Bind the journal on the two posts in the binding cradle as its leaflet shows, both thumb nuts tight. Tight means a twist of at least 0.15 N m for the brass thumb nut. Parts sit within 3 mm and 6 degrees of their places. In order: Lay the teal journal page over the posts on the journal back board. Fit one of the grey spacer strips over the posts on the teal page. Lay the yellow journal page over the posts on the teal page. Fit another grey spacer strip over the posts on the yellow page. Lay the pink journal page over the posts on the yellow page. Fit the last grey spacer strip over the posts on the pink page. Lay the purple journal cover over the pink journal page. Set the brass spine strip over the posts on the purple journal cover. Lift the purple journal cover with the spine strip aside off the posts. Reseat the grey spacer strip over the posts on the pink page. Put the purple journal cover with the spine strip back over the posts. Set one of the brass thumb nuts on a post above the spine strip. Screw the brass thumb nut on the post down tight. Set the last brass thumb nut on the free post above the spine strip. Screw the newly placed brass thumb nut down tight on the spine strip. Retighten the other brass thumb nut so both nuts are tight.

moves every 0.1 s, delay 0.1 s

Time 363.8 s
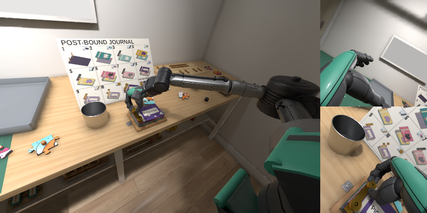C540 R483597353497600502421496561012t511534623i524559624m506563626r489542556l478542551e586539314 L381540220517514598589541479096t515512623i521394624m504394625r487393622l472396602e454602154 E463529

R501499501501508500500
Rt509522492
R501499501500501500500
hold
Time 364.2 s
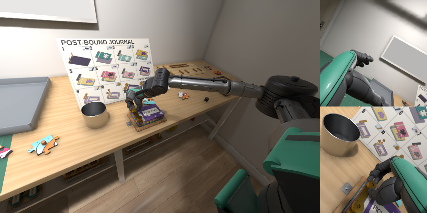C540 R483597353497600504427495568012t511534623i524559624m505562626r489542556l478542551e586539315 L381540220517514598589541479096t515512623i521394624m504394625r487393622l472396602e454602154 E463529

R500500500500501500500t510522491
R500500500500505499500
R500500500500509499500
R500499500500511500500
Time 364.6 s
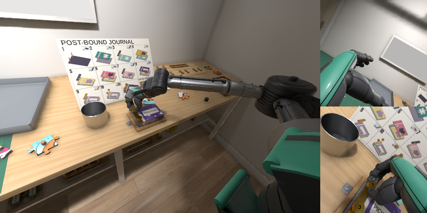C540 R483597353497600503430496571012t512534623i524559624m505562626r489542556l478542551e585539315 L381540220517514598589541479096t515512623i521394624m504394625r487393622l472396602e454602154 E463529

R501499500500511500500
R501499500500511500500
R500499501500512499500t510522492i497491497
R500499501500512499500
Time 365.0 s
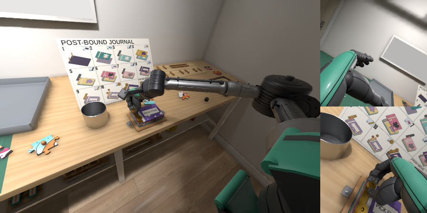C540 R483597353497600504442495581012t512534623i524559624m505562626r489542556l478542551e584539316 L381540220517514598589541479096t515512623i521394624m504394625r487393622l472396602e454602154 E463529

R500499501500511500500
R501500501500507500500
Rt511522491
hold
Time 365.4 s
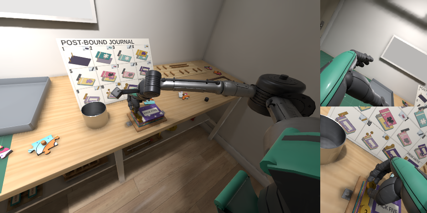C540 R483597353498600504452496588012t512533624i524559625m505562626r489542556l478542551e581540317 L381540220517514598589541479096t515512623i521394624m504394625r487393622l472396602e454602154 E463529

hold
R501500500500505500500
R501500500500509500500
R501500500500512500500
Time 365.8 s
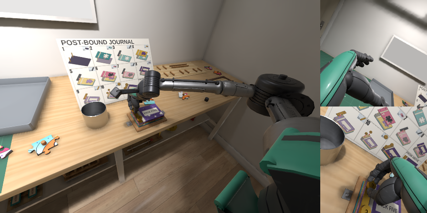C540 R483597353498600504456496589012t513533623i524559625m505562626r489542556l478542551e581540317 L381540220517514598589541479096t515512623i521394624m504394625r487393622l472396602e454602154 E463529

R501500501500512499500t511523491m500485493
R501499501500512499500e490497505
R501499501500512499500
R501500500500512500500
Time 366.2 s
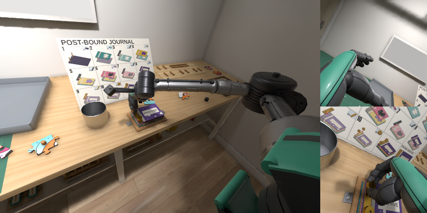C540 R483597353499600504470496595013t513533624i524559625m506562626r489542556l478542551e577540319 L381540220517514598589541479096t515512623i521394624m504394625r487393622l472396602e454602154 E463529

R501500500500511500500
R502500501500507499500
R502500501500503499500t502521492i498492497m499483492
Rt492514495m500488495
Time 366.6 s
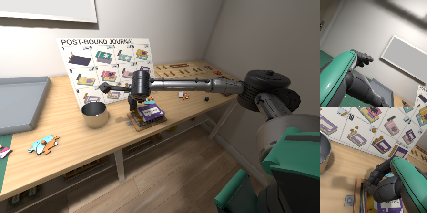C540 R483596354499600504482495598000t527544620i523555623m506560624r489542556l478542551e574539321 L381540220517514598589541479096t515512623i521394624m504394625r487393622l472396602e455602154 E463529

Ri499494498
Rt491507497
Rt491506498i500493498m500492497
R501499500500500500500t490503499i500494498m500494498
hold
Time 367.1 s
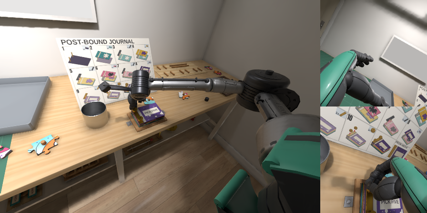C540 R483596354499600505483495598000t527547620i523556624m506556624r489542556l478542551e574539321 L381540220517514598589541479096t515512623i521394624m504394625r487393622l472396602e455602154 E463529

R501500499t490505499m499494498
Rt491506498m499494498
R501500500500500500500
Ri499494498
Rm500494497
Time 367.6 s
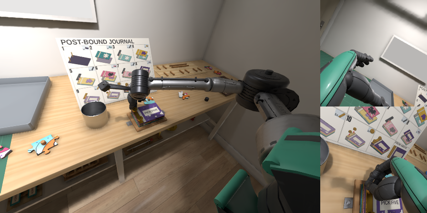C540 R482595354498600505483495598000t526545621i523555624m506555624r489542556l478542551e573539321 L381540220517514598589541479096t515512623i521394624m504394625r487393622l472396602e454602154 E463529

R501500499
hold
Rt492504498i499497499m500496498l501499501
Rt492493501i500505501m500504500r500500502
Rt491481503i501513502m500513501r501498505l501497505
Rt490478503i501515501m500514501r501498509l501498508
Rt489476503m500512501
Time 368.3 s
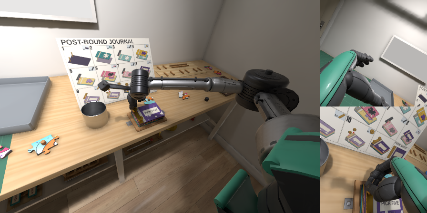C540 R482595354498600506484494598002t524543621i523560625m506559624r490542558l479541552e573539321 L381540220517514598589541479096t515512623i521394624m504394625r487393622l472396602e454602154 E463529

Rt487476503
Rt486476503
Rt490489501i500499500
Rt501503500i500499500
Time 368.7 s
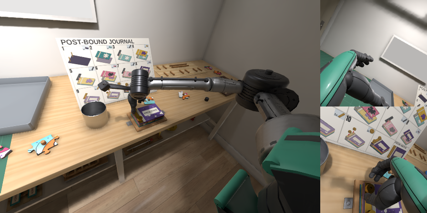C540 R483595354499600505484495599038t513517624i524571625m506570625r491540565l479539559e573539321 L381540220517514598589541479096t515512623i521394624m504394625r487393622l472396602e454602154 E463529

Rt504508500
Rt505508500
Rt503505500
hold
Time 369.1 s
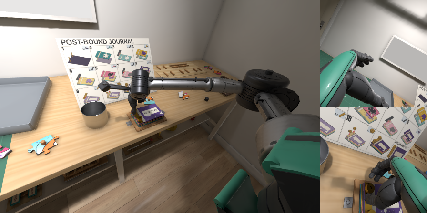C540 R482595354499600505483495598034t514521624i524570625m506571625r491540565l479539559e573539321 L381540220517514598589541479096t515512623i521394624m504394625r487393622l472396602e454602154 E463529

R501501499500498500500
R502503497499494499500
R503504497499489499500
R503502498499485500500
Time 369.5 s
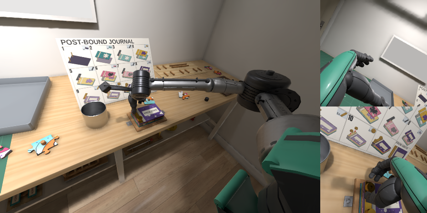C540 R483596354499600505479495598032t515523624i524570625m506571625r491540565l479539559e574539320 L381540220517514598589541479096t515512623i521394624m504394625r487393622l472396602e454602154 E463529

R502501499499482501500
R501500499499480501500
R500500499500480500500
R501500499500480500500
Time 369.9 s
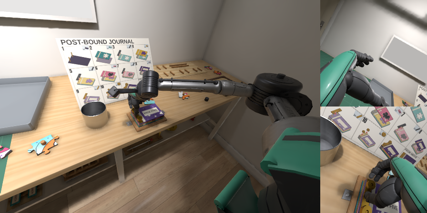C540 R483597353498600503456496590032t515523624i524570625m506571625r491540565l479539559e580539317 L381540220517514598589541479096t515512623i521394624m504394625r487393622l472396602e454602154 E463529

R501500499499480501500
R501500499499480501500
R501501500500481501500
R501501500500480500500
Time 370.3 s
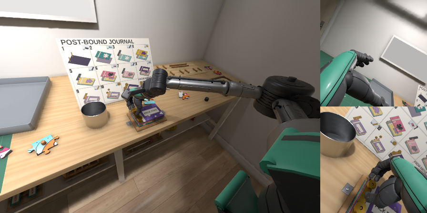C540 R484597353497600502432496573032t515523624i524570625m506571625r491540565l479539559e585539315 L381540220517514598589541479096t515512623i521394624m504394625r487393622l472396602e454602154 E463529

R502501500499480500500
R502501500499480500500t499499500
R501501499499480501500
R501501499500480501500t498499500e500497500
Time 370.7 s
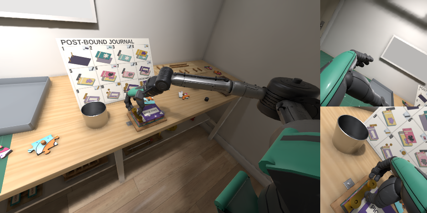C540 R484597353497600501414497551031t516524624i524570625m506571625r491540565l479539559e587539314 L381540220517514598589541479096t515512623i521394624m504394625r487393622l472396602e454602154 E463529

R501501500500482500500t498498500
R501501501500485500500
R500502500499489500500
R500502499500493500500t501500500
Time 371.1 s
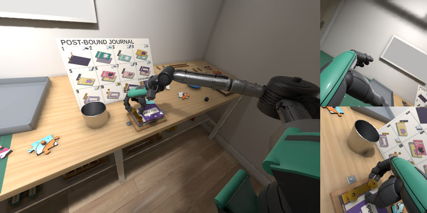C540 R484597352497600500404497527032t514523624i524570625m506570625r491540565l479539559e586539314 L381540220517514598589541479096t515512623i521394624m504394625r487393622l472396602e454602154 E463529

R500502499500496500500m501500501
R501502499m501501501
hold
hold
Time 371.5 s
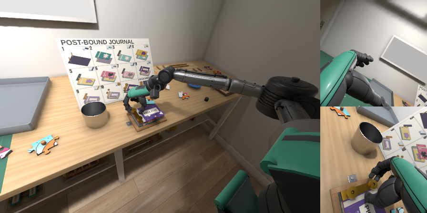C540 R484597353496600500402496520032t515523624i524570625m506569625r491540565l479539559e586539314 L381540220517514598589541479096t515512623i521394624m504394625r487393622l472396602e454602154 E463529

R499501501
R498499502m500502501
R499499502m500502502
hold
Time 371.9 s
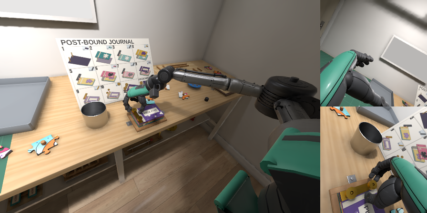C540 R484597353496600500402496520032t515523624i524570625m507570625r491540565l479539559e586539315 L381540220517514598589541479096t515512623i521394624m504394625r487393622l472396602e454602154 E463529

Rm499500500
R500499500m500499499
Rt500502500i500497500m500495499
R499498501t500508500i500492500m500490499
R499497501t500511500i500489500m500489500
Rt500510500i500495500m500502500
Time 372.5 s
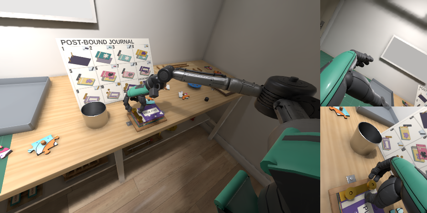C540 R484597353497600500402497520027t515525624i524567625m506567626r491540565l479539559e585539315 L381540220517514598589541479096t515512623i521394624m504394625r487393622l472396602e454602154 E463529

Rt500503500i500495500
Rt500503499i499497499m500494498
Rt501510496i499493497m500488497r500500498l500500498
Ri499494498r500500497
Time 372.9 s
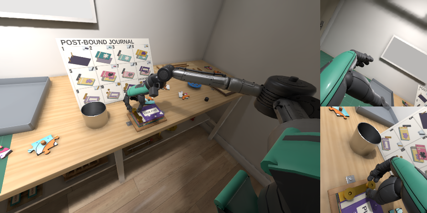C540 R484596353497600500402497520018t515531625i524561626m506566625r491540565l479539559e585539315 L381540220517514598589541479096t515512623i521394624m504394625r487393622l472396602e454602154 E463529

Rt501511497i499494498m499493498l500500497
Rt501514496i499493498m499493498r500500497
Rt502516495i498492497m499492497r499500497l501501498
Rt502516494m500491496l501501498
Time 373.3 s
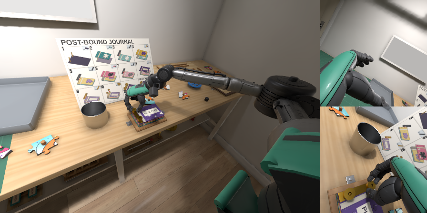C540 R484597353496600500402497520014t515532624i524560625m506562626r491540562l479540556e585539315 L381540220517514598589541479096t515512623i521394624m504394625r487393622l472396602e454602154 E463529

Rt502518494i498490497m500490496r500500497l500501498
Rl500500498
R500499500500505500500r500501497l500500498
R500499500500511500500m500490496l500501498
R500499500500514500500t502519493l500501498
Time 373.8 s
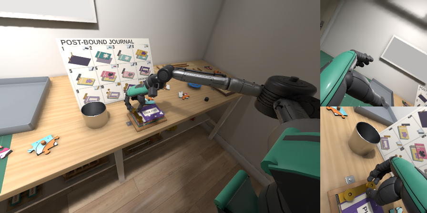C540 R483597353496600500403497525013t515532624i524559625m506562625r490541558l479541553e585539315 L381540220517514598589541479096t515512623i521394624m504394625r487393622l472396602e454602154 E463529

R500500500500514500500r500501499
R500500500500513500500m499489495
R501499500500513500500t505521493i498490496m499488495r500501499
R501499500501514499500t506523491i497489495m499486494r499501499
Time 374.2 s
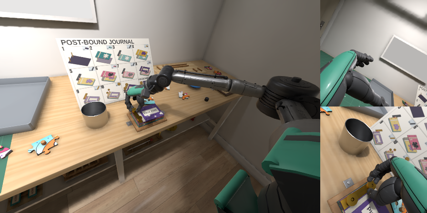C540 R483597353496600501410496543013t512533623i524559625m506562626r490542557l478541551e586539314 L381540220517514598589541479096t515512623i521394624m504394625r487393622l472396602e454602154 E463529

R501499500501514499500t507523492i497488496
R501500501500514500500t508522492i497489496
R501500501500514500500t510522492
R501500501500514499500
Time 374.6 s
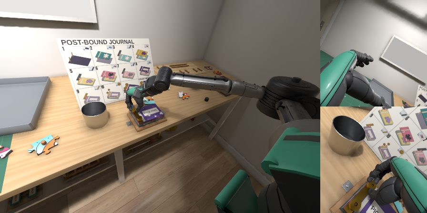C540 R483597353496600501420496560012t510533623i524558625m506562626r490543556l478541551e587539314 L381540220517514598589541479096t515512623i521394624m504394625r487393622l472396602e454602154 E463529

R501500501500514499500t512520493i497491496
Rt513519493m500486494
R502500502500504500500i497492497
Rt504518494i498494498
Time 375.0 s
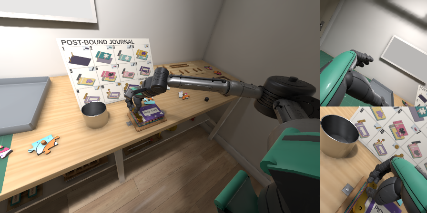C540 R483596353497600502429496571010t518534623i524556624m506563626r490543556l478541551e585539315 L381540220517514598589541479096t515512623i521394624m504394625r487393622l472396602e455602154 E463529

Rt502520493i498493498m499484493
R501500500500500500500t502521492i498492497
Rt502522492i498490497m498483493
Ri498491497
hold
Rt502519493i498494497m500485493
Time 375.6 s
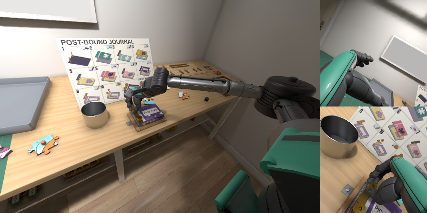C540 R483596353496600502430496571010t517534624i524555625m505563626r490543556l478541551e585539315 L381540220517514598589541479096t515512623i521394624m504394625r487393622l472396602e454602154 E463529

Rt501508498i499497499m501494498
Rt500499500i500501500m501500500
Ri500501500m500501500
Rt500499500i500501500m499501500
Rt500498500i500502500m499502500
R501500501t500496500i500504500m500504500r500500501
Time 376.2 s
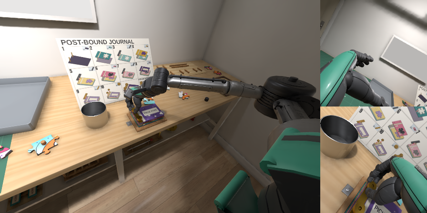C540 R483596353496600502430496571015t517532624i524559625m505565627r490543556l478541551e585539315 L381540220517514598589541479096t515512623i521394624m504394625r487393622l472396602e454602154 E463529

Rt499490500i500512500m501507499r500498503l500499504
Rt499492500i500513499m501505499r500498506l500499503
Rt499496500i500508500m501502499r500499504l501498506
Ri500502500l501499504
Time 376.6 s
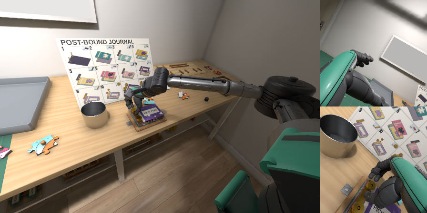C540 R483596353496600502430496571033t516523624i524571625m506571626r490540560l478540554e585539315 L381540220517514598589541479096t515512623i521394624m504394625r487393622l472396602e454602154 E463529

Rt499500500r500500502l501499504
Ri500499500
Rr500500502
Rr500500502l500500501
Rr500500502
R501500500500497500500r500500502
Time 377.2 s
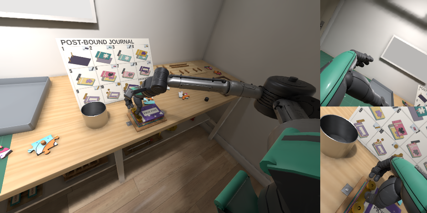C540 R483596353496600502430496571033t515523624i524571625m506571625r490541564l479539559e585539315 L381540220517514598589541479096t515512623i521394624m504394625r487393622l472396602e454602154 E463529

R502500501500494499500
R503501502500490499500
R502500501500485500500
R501500500500482500500
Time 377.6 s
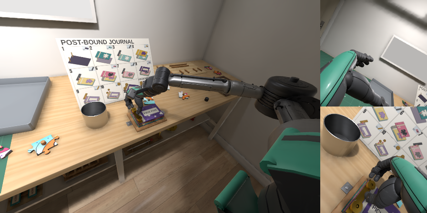C540 R483597354497600502424497565033t515523624i524571625m506571625r490540565l478539560e586539315 L381540220517514598589541479096t515512623i521394624m504394625r487393622l472396602e454602154 E463529

R500499500500481500500
R500499500500481500500
R500499501500481501500
R500500501500483501500
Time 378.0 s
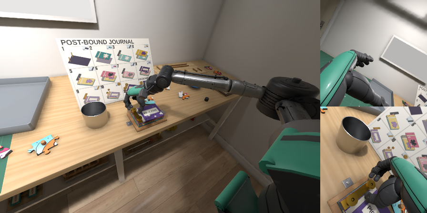C540 R484596354497600501410497543033t515523624i524571625m506571625r490541566l478539560e586539314 L381540220517514598589541479096t515512623i521394624m504394625r487393622l472396602e454602154 E463529

R500500500500487501500
R501500500500491500500
R501501500500495500500
R500501500500497500500
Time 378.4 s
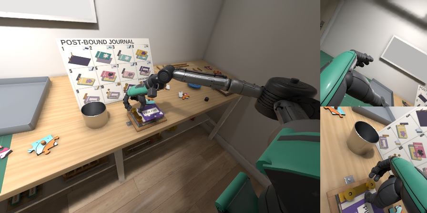C540 R484597354496600501403496524033t515523624i524571625m506571625r490541566l478539560e586540314 L381540220517514598589541479096t515512623i521394624m504394625r487393622l472396602e454602154 E463529

hold
hold
Rt500501500i500499500m500498500
R500499499t500507500i500494500m500492500
Rt500511500i500489500m500488500
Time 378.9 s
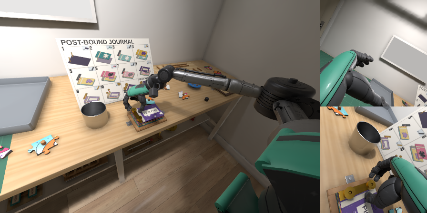C540 R484597354496600501402496521032t515523624i524571625m506570625r490541566l478539560e585540315 L381540220517514598589541479096t515512623i521394624m504394625r487393622l472396602e454602154 E463529

Rt500508500i500491500m500495500
Rt500503499i499500499m500498498
Rt501510496i499499498m499496496r500500497l501500497
Rt501513495i498497498m499494496
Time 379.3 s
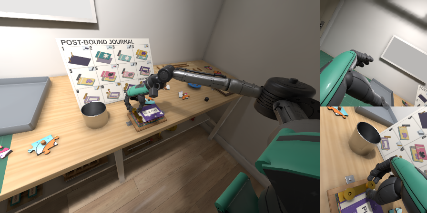C540 R484597354496600501402496522017t515531624i524563625m507564626r490541566l478539560e586540315 L381540220517514598589541479096t515512623i521394624m504394625r487393622l472396602e454602154 E463529

Rt501509497i499497499m500496498r500500497
Rt501511497i499493499m500493499r500500497l501501497
Rt501512496m500492498
Rr500500497
